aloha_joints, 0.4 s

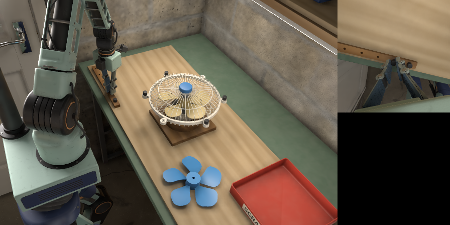R joints -51 35 4 114 -4 31 27, 291 358 58, 0 0 -100, 50 -86 0, 14. Torso joints 393. Base. Camera 7 -619 913, 36 61 -70, 88 -47 5
[-0.885, 0.617, 0.066, 1.993, -0.071, 0.533, 0.473, 0.10, 0.393, 0.000, 0.000, 0.000]

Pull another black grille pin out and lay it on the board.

[-0.887, 0.640, 0.064, 1.991, -0.073, 0.512, 0.475, 0.00, 0.393, 0.000, 0.000, 0.000]
